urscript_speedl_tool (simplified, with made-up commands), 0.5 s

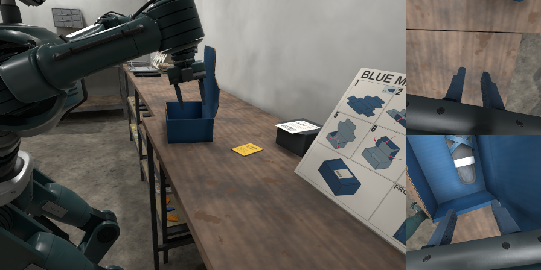R -27 211 801, 20 98 3, 97 -20 13, 58. L -76 162 1157, 2 100 1, -99 2 -15, 27. Base. Camera 339, 1 37 93, 100 -2 0

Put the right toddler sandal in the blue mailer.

right: speedl(in_tool([-0.295, 0.036, 0.013, 0.01, 0.01, 0.62]), a=5)
right: rq_move(89)
left: speedl(in_tool([0.000, 0.000, 0.000, 0.00, 0.00, 0.00]), a=5)
left: rq_move(193)
set_base([0.000, 0.000, 0.000])
